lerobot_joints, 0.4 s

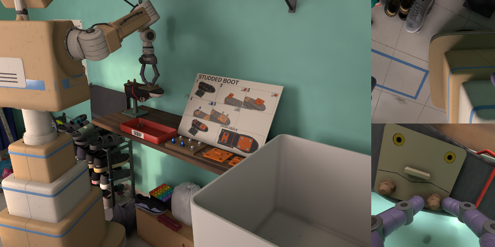R joints 116 23 -124 71 -75 29 54, 485 -299 941, 0 0 -100, 16 99 0, 19, tips 0 -18 146, 0 18 146. L joints 2 16 -35 120 34 -115 94, 272 218 726, 0 0 -100, 0 -100 0, 126, tips 0 75 146, 0 -74 147. Torso joints 460. Base. Camera -911 -860 1269, 91 24 -35, 25 -97 0
{"right_j1.pos": 116.2, "right_j2.pos": 23.0, "right_j3.pos": -124.3, "right_j4.pos": 70.7, "right_j5.pos": -74.5, "right_j6.pos": 28.6, "right_j7.pos": 54.2, "right_grip.pos": 15, "right_thumb_x.pos": 0.0, "right_thumb_y.pos": -18.4, "right_thumb_z.pos": 146.1, "right_index_x.pos": 0.0, "right_index_y.pos": 17.7, "right_index_z.pos": 146.1, "left_j1.pos": 2.5, "left_j2.pos": 16.1, "left_j3.pos": -34.7, "left_j4.pos": 119.9, "left_j5.pos": 33.9, "left_j6.pos": -114.9, "left_j7.pos": 94.4, "left_grip.pos": 100, "left_thumb_x.pos": 0.0, "left_thumb_y.pos": 74.6, "left_thumb_z.pos": 146.0, "left_index_x.pos": 0.0, "left_index_y.pos": -74.1, "left_index_z.pos": 146.5, "t1.pos": 459.9, "forward.pos": 0.0, "left.pos": 0.0, "turn_left.pos": 0.0}

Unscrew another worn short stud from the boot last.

{"right_j1.pos": 115.9, "right_j2.pos": 22.9, "right_j3.pos": -123.9, "right_j4.pos": 70.1, "right_j5.pos": -75.1, "right_j6.pos": 28.6, "right_j7.pos": 107.3, "right_grip.pos": 16, "right_thumb_x.pos": 0.0, "right_thumb_y.pos": -18.4, "right_thumb_z.pos": 146.1, "right_index_x.pos": 0.0, "right_index_y.pos": 17.3, "right_index_z.pos": 146.0, "left_j1.pos": 2.5, "left_j2.pos": 16.1, "left_j3.pos": -34.7, "left_j4.pos": 119.9, "left_j5.pos": 33.9, "left_j6.pos": -114.8, "left_j7.pos": 94.3, "left_grip.pos": 100, "left_thumb_x.pos": 0.0, "left_thumb_y.pos": 74.6, "left_thumb_z.pos": 146.0, "left_index_x.pos": 0.0, "left_index_y.pos": -74.1, "left_index_z.pos": 146.5, "t1.pos": 460.5, "forward.pos": 0.0, "left.pos": 0.0, "turn_left.pos": 0.0}
